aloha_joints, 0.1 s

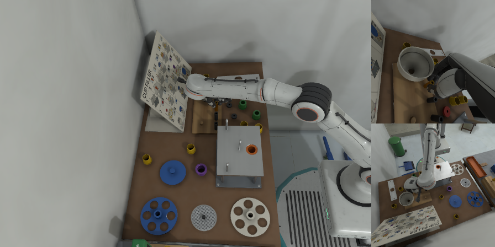R joints 22 47 63 -66 100 85, 628 -375 71, 0 1 -100, -63 -77 -1, 8, tips 22 52 176, 33 81 178, 9 82 178, -14 58 83, -31 58 75. Torso joints 376. Base. Camera 596 445 1173, 13 -53 -84, -99 -8 -10
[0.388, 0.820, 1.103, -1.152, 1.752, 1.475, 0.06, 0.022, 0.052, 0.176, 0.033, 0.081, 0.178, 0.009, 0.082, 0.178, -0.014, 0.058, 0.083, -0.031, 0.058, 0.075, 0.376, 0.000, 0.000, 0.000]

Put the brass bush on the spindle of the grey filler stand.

[0.387, 0.806, 1.085, -1.166, 1.788, 1.441, 0.00, 0.022, 0.061, 0.174, 0.033, 0.078, 0.177, 0.009, 0.077, 0.176, -0.014, 0.059, 0.080, -0.031, 0.059, 0.072, 0.376, 0.000, 0.000, 0.001]
